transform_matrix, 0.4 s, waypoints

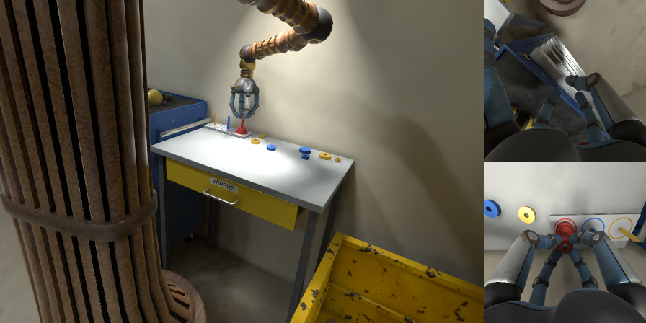R 714 -182 969, 0 1 -100, 87 50 0, 28, tips 0 -23 179, 24 0 179, 0 24 179, -24 0 179. L 398 339 1033, 0 0 -100, -99 14 0, 20, tips 0 14 179, 140 0 161, 0 -26 179, -45 0 179. Base. Camera -623 -560 1342, 88 24 -41, 30 -95 8
right matrix: -0.499 0.866 0.002 0.714 0.866 0.499 0.005 -0.182 0.004 0.005 -1.000 0.969; gripper: 0.028; thumb: 0.000 -0.023 0.179; index: 0.024 0.000 0.179; middle: 0.000 0.024 0.179; ring: -0.024 0.000 0.179
left matrix: -0.139 -0.990 0.001 0.398 -0.990 0.139 -0.001 0.339 0.001 -0.002 -1.000 1.033; gripper: 0.020; thumb: 0.000 0.014 0.179; index: 0.140 0.000 0.161; middle: 0.000 -0.026 0.179; ring: -0.045 0.000 0.179
base: 0.000 0.000 0.000

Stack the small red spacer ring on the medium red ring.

right matrix: -0.508 0.861 0.003 0.714 0.861 0.508 -0.005 -0.183 -0.006 0.000 -1.000 0.958; gripper: 0.013; thumb: 0.000 -0.014 0.174; index: 0.007 0.000 0.171; middle: 0.000 0.010 0.171; ring: -0.010 0.000 0.171
left matrix: -0.139 -0.990 0.002 0.398 -0.990 0.139 -0.001 0.339 0.001 -0.002 -1.000 1.033; middle: 0.001 -0.026 0.180; ring: -0.045 0.000 0.180
